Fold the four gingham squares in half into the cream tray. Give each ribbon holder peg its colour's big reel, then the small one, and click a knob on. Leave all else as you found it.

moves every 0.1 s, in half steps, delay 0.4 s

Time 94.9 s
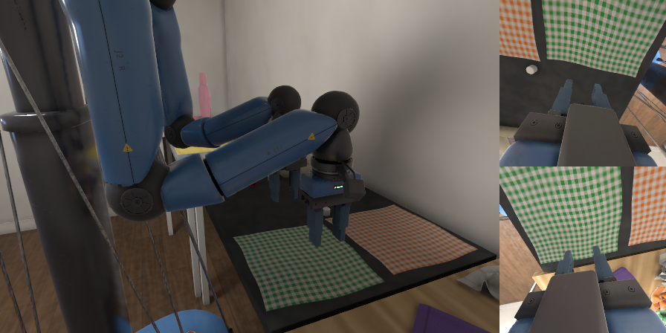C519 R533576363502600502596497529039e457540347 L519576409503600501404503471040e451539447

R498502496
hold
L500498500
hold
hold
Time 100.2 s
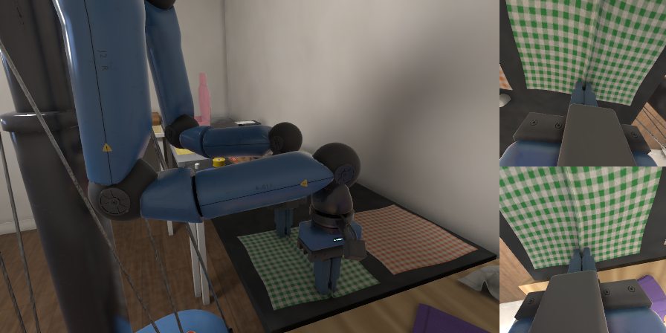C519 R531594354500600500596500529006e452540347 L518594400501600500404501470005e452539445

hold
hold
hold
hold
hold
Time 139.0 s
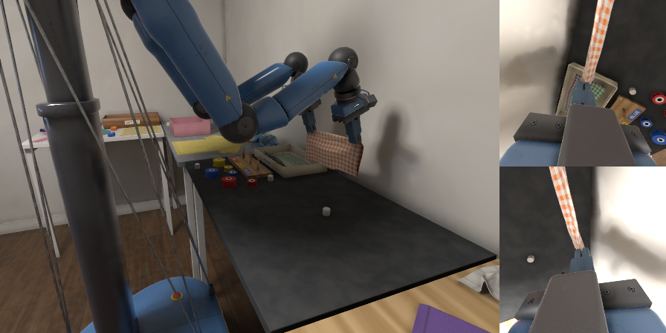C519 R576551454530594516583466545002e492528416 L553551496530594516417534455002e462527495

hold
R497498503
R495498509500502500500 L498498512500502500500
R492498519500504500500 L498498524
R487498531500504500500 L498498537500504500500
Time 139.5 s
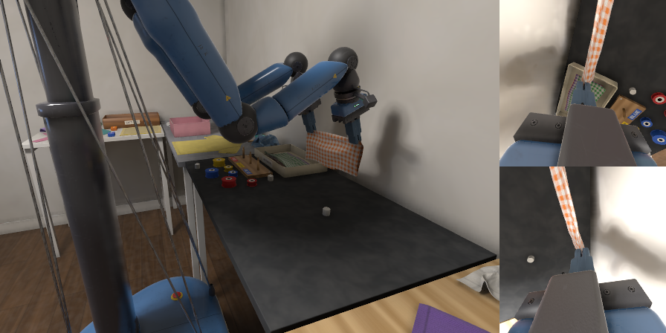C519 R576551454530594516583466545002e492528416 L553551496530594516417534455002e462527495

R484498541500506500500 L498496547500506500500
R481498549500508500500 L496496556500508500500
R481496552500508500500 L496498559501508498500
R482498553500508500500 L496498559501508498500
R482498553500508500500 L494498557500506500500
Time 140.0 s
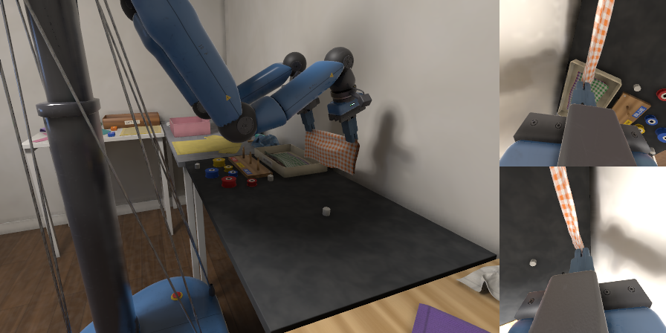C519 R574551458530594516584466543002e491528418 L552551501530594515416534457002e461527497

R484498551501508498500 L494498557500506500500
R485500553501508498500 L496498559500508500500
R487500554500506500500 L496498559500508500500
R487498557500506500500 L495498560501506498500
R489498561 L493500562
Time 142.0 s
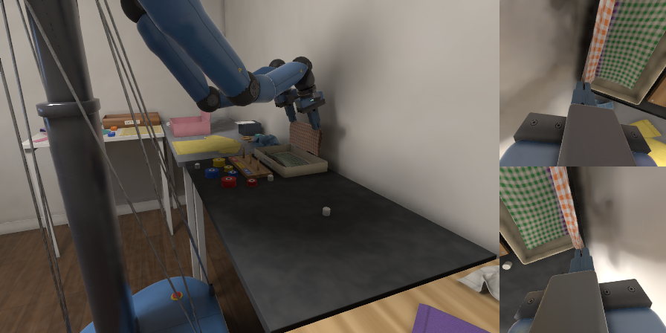C519 R562554519532594511589466531002e493510451 L547554564532594512411534469002e460525523

L500508500
hold
hold
L500500500
hold
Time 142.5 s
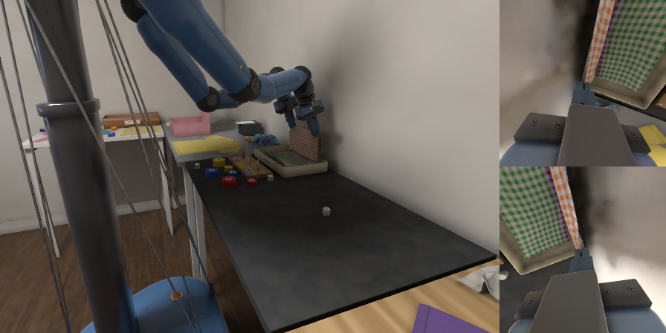C519 R563561522532594511589466531002e494509453 L547561567532594512411534469002e459525524

R501500498
hold
hold
R498500499
hold
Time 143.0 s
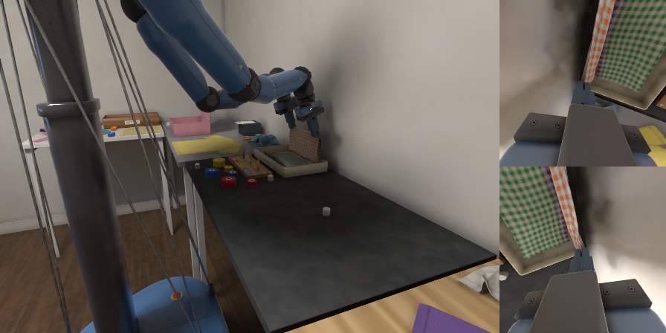C519 R563561522532594511588466531002e493509453 L547562567532594512411534469002e459525524

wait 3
R498504499 L498504499
R496510499 L494508498
R491514498 L491514498
R488518495 L490518497
R488520495 L487522494
R487520494 L485520496
R484520494 L485520496
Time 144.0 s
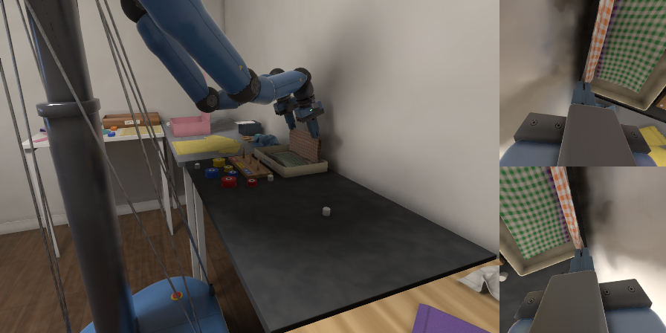C519 R563563521532594511588466531002e493509452 L547563566532594512411534469002e458525524

R484520494 L484520494
R484518494 L482518493
R482518493 L482518493
R481518492 L481518495
R481518492 L479518494
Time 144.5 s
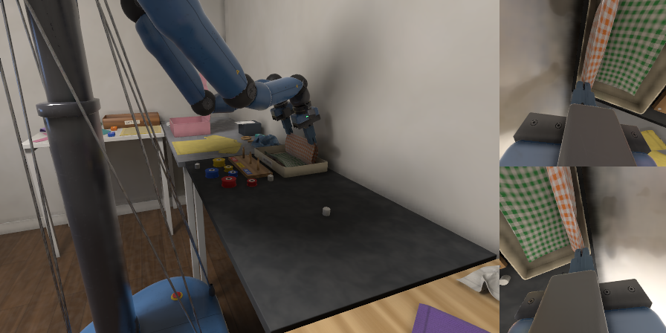C519 R559569520532594511589466531002e490513450 L543568565532594512411534469002e455528522

R481518492 L481518492
R479516494 L479516494
R479516494 L479516494
R481516492 L482516493
R481518492 L481518492
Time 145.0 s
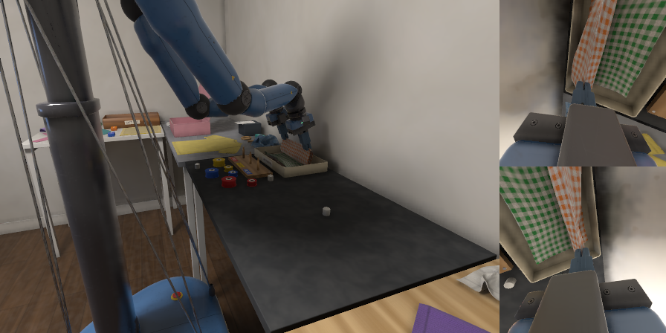C519 R554574518532594511588466531002e487517448 L538574564532594512411534469002e449531520

R482516493 L479516494
R481516492 L479516494
R479516494 L481516492
R479516494 L479516494
R478516492 L479514494
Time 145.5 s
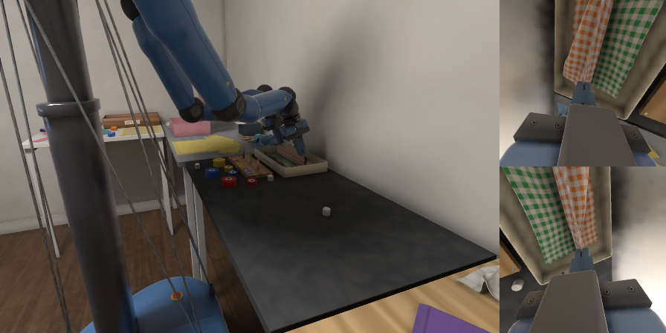C519 R549579516533594511588466531002e483521445 L533579562532594512411534469002e444534517

R481514492 L481514492
R482512493 L482512493
R485510496 L485510496
R490508497 L490508497
L494504498
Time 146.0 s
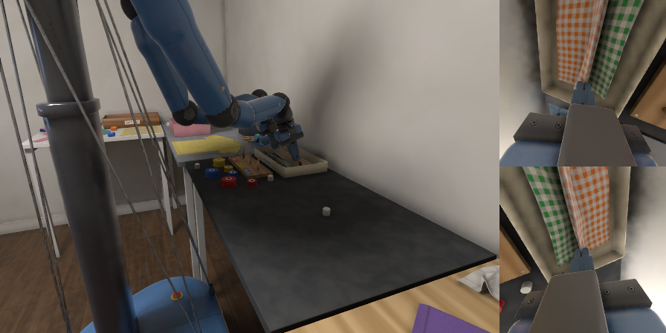C519 R543583514533594511588466531002e479524442 L527583560532594512411534469002e438536514

hold
hold
hold
hold
hold
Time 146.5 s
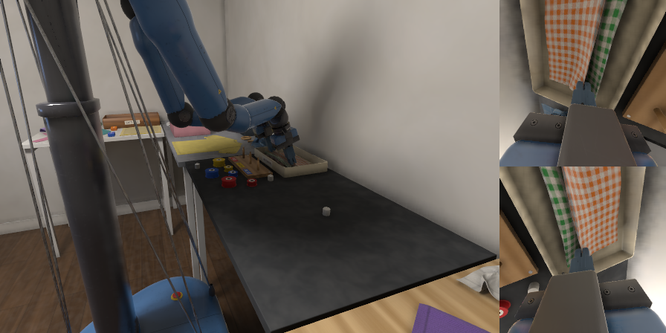C519 R540586513533594511588466531002e477526440 L524586558532594512411534469002e435537513

L499498502
hold
hold
hold
hold
R498500499500500500518 L500500500500500500518
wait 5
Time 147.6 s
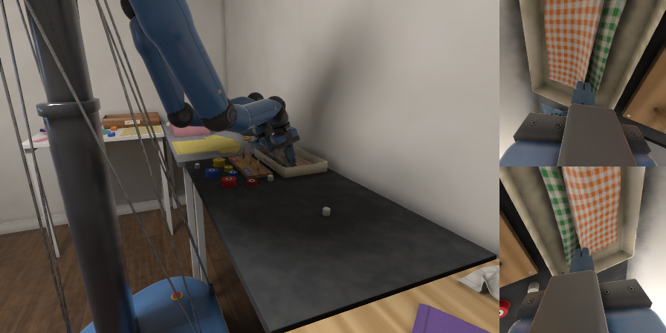C519 R540586513532594511588466531002e477526440 L524586559532594512411534469002e435537513

hold
L497498500
R498498499 L496498499
R496498499 L496498499
R491498498 L494498498
R490496497 L491496495
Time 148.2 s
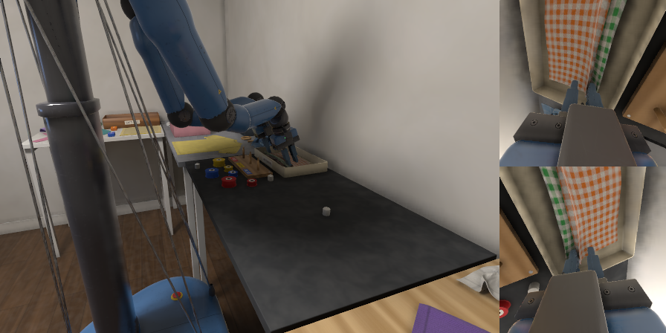C519 R539586513532594511588466531020e477526440 L524586559532594512411534469020e435537513

R490494497 L488494495
R488490495 L488492495
R489486494 L490486497
R488480495 L488480495
R488472495 L488472495
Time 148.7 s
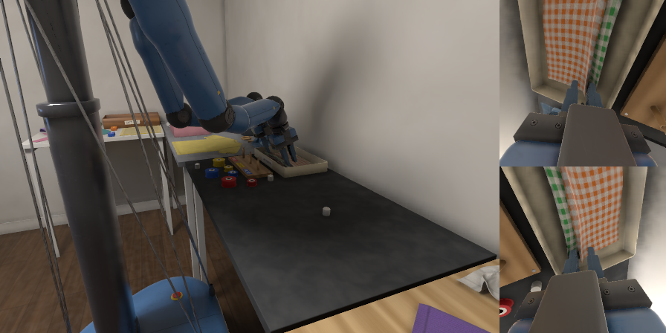C519 R538585513532594511588466531020e476527439 L522585558532594512411534469020e434537512

R490466497 L490466497
R494462495499500502500 L494460495499500502500
R501460493498500506500 L501460493498500506500
R505466494498500506500 L505466494498500506500
R505482497 L505482497
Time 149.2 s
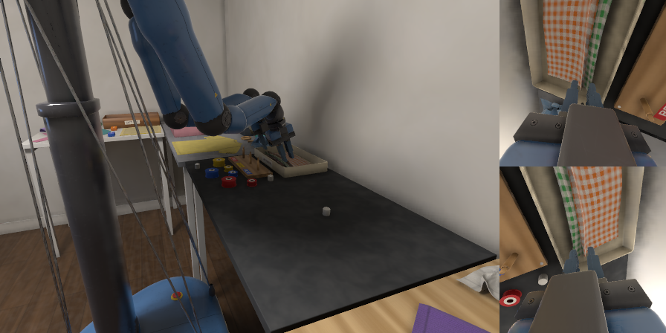C519 R535580512533594512588465531020e474529437 L519580557532594512411534469020e431538511

R501496498499500502500
hold
hold
hold
hold
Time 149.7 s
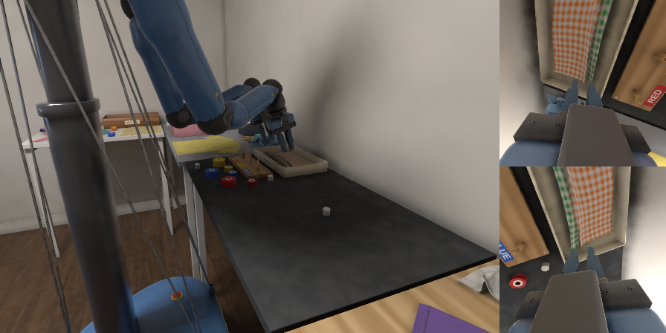C519 R535572510530595510589469532020e475528438 L519572556529595511411531468020e434537512

R500492500e500492500 L500492500e500492500
R500478500e500478500 L500478500e500478500
R500462500e500464500 L498462499e502464501
R500450500e502458501 L498452499e502458501
R500448500e502458501 L498448499e503458503
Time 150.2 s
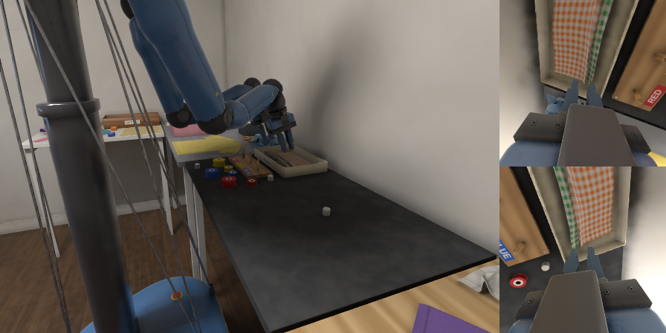C519 R535572510529595510590469532020e475528438 L519572556529595511411531468020e434537512

R500456500e500460500 L500456500e502460501
R500462500e498460499 L500462500e500460500
R500464500e498460499 L500464500e500460500
R498472499e500462497 L500472500e498460499
Re500478497 Le498476499
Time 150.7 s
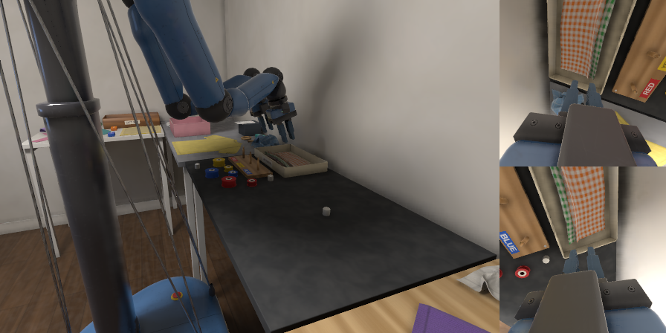C519 R535561510529595510590469532020e475519438 L519561556529595511411531468020e435528512

L498498499
R500500500
hold
hold
R503500484500500503500 L488502495499500502503
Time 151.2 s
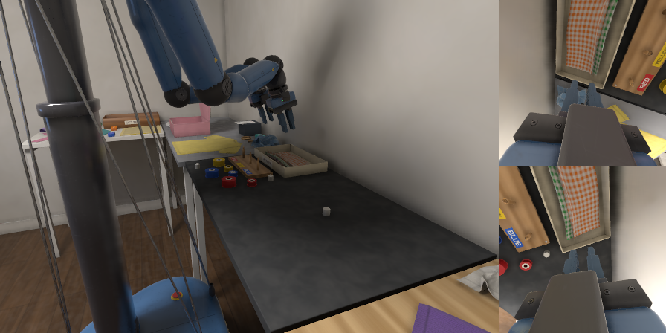C519 R535553510529595510590469532020e475509438 L519553556529595511411531468020e434518512

R505504465499500504503 L474506491499500504509
R508508447499500504500 L462508487498500506500
R510510434498502506504 L453512482496500507515
R511512426498502509500 L447516480497502510500
R512514422497500510500 L444518480497502510508
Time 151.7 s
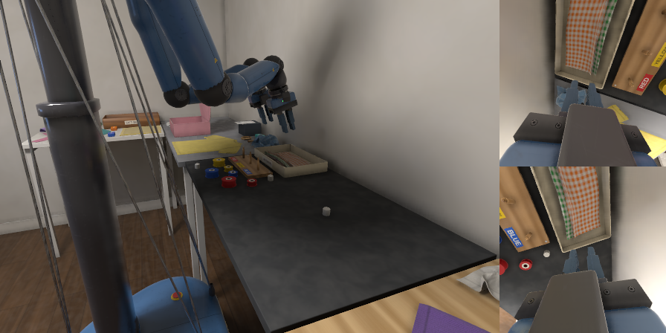C519 R535553509528595510590470532020e475509437 L518553555529595510410531468020e433519512

R513516421495500509500 L444518480497500510500
R513518421495500509503 L444518480495500512507
R513518421496500507500 L447518480497500510500
R513516421496500507500 L448520481497500510505
R513516421498500509500 L450520482495500509500
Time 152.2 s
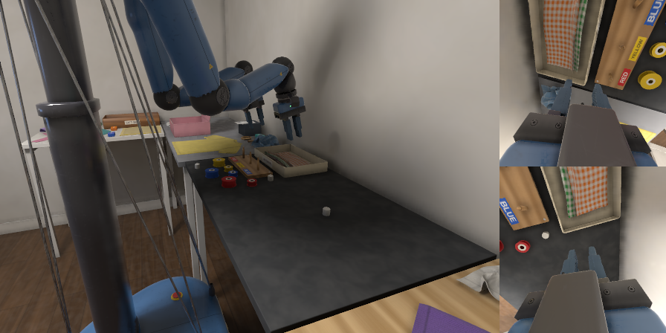C519 R538556491522597508592477532024e474514426 L505557551522597507408523468042e425521507

R515518422498500509504 L450520482496500507503
R515522419496500507500 L450520482498500509500
R515520422495500506500 L453520482498500509503
R515520422495500506500 L454522483498500506500
R515522422496500507504 L453522485498500506504
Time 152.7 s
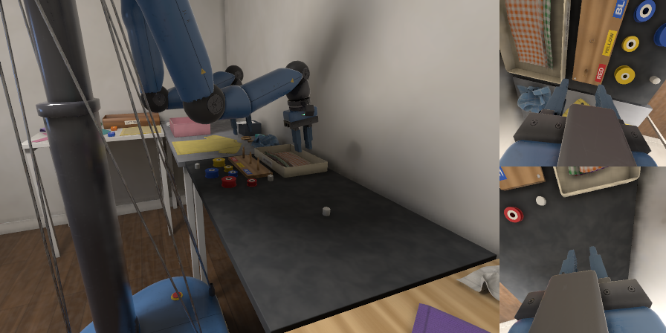C519 R542561468514599506593485533027e472517416 L490563545512599504406513467054e416521502

R515522422498500506500 L456522484498500506500
R514522423498500506500 L457522486498500506500
R514522429496500507500 L460522485498500506500
R515520435 L465520486499500504504
R512516448497500503500 L472516490499500504500
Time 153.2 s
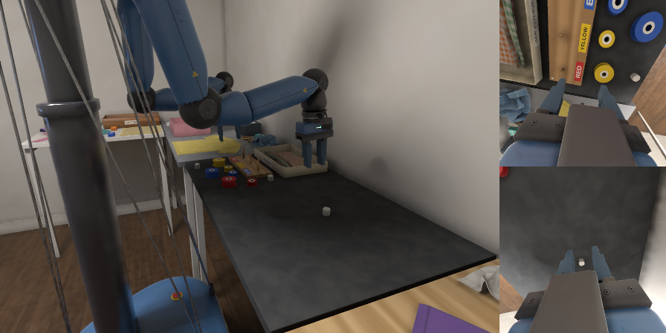C519 R546567446506600503594493533035e471518410 L476569541506600502406506467064e407521496

R506512461497500503503 L479510494499500504500
R504506480 L490506497
L497502500
hold
hold
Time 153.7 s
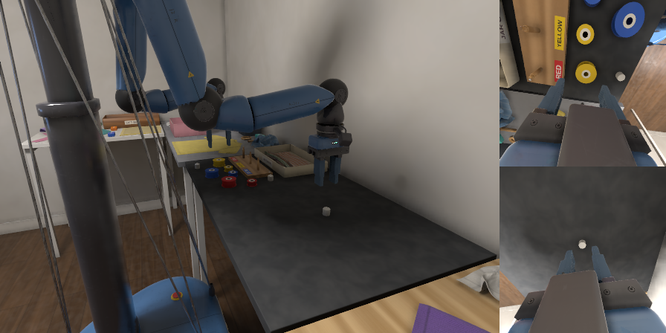C519 R550573428501600501594499533035e472518405 L466574537501600500406501467068e400520491

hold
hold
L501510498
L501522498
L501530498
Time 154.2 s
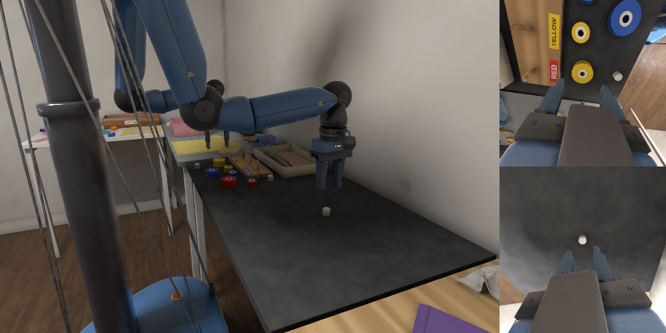C519 R550574425500600500594500533038e473518405 L465575537500600500406500467068e400520490

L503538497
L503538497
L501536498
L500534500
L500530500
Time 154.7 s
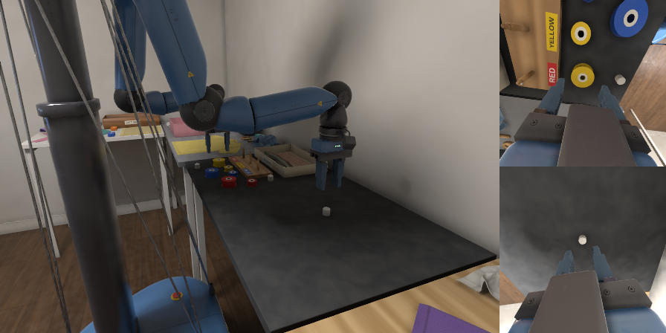C519 R550574425500600500594500533038e473518405 L465581536500600500406500467068e400520491

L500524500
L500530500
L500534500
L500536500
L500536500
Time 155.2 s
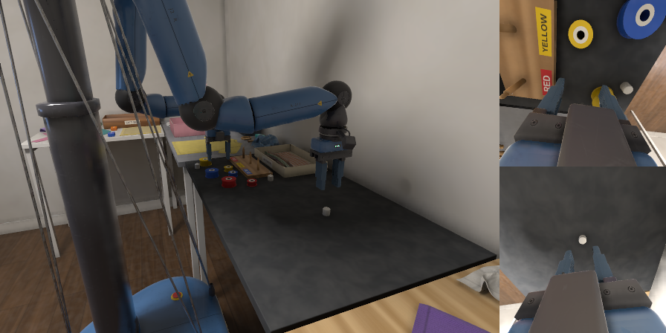C519 R550574425500600500594500533038e473518405 L465588536499600500406499467068e400520491

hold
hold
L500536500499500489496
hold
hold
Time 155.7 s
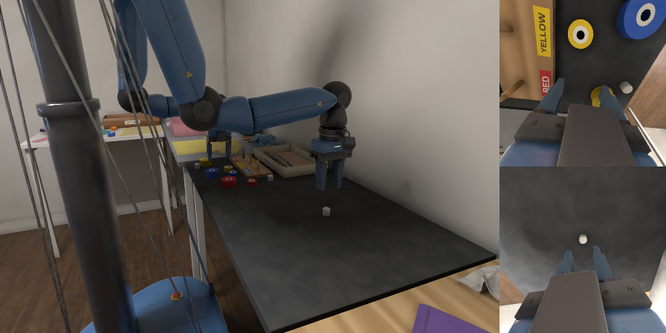C519 R550574424500600501594499533038e473518405 L465589536495600500406496467068e402520493

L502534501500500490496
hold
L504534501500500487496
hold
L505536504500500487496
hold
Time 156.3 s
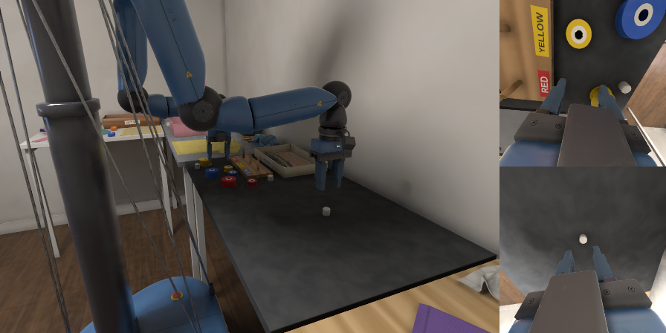C519 R550574424500600501594499533038e473518405 L465589536494600500406495467063e402520493

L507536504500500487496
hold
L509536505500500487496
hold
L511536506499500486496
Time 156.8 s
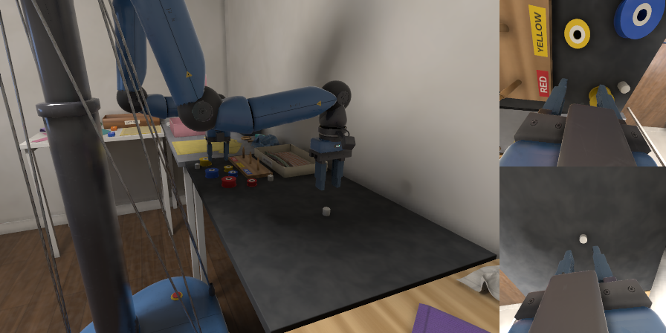C519 R550574424501600501594499533038e473518405 L464589536495600500406495467058e402520493

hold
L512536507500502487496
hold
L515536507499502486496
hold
